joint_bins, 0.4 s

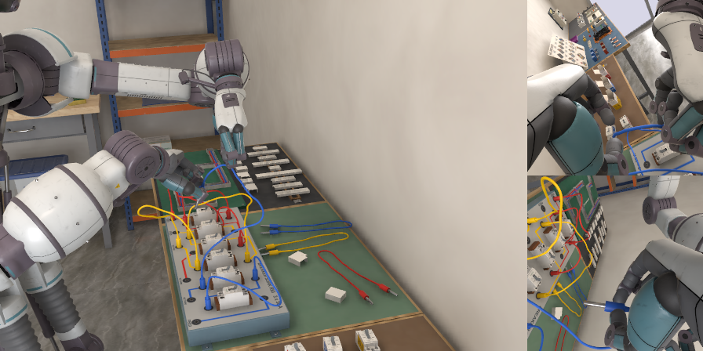R joints 50 51 -41 124 91 -52 -75, 572 -54 318, 62 40 -68, -41 90 15, 0, tips 23 44 132, 27 70 135, 9 55 79. L joints 81 35 -61 108 79 -74 7, 626 -29 377, 1 -3 -100, -47 88 -3, 10, tips 24 -37 133, 26 -81 135, 9 -55 92. Torso joints 568. Base. Camera 1005 -1167 843, -24 89 -38, 97 24 -4

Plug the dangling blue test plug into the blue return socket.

75 156 139 139 151 184 55 0 128 128 128 128 128 128 128 128 128 134 127 130 89 142 130 93 18 128 127 128 128 130 128 128 128 128 128 128 128 128
